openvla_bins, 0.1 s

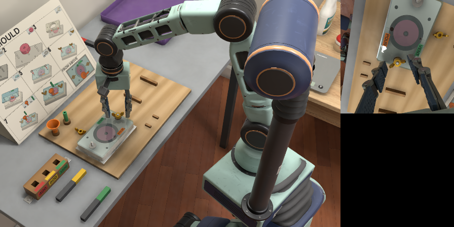R -166 -9 1383, -1 66 75, -100 1 -2, 50. Base. Camera 1124, 1 -66 -75

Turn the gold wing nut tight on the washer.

128 123 131 128 128 128 92 128 128 128
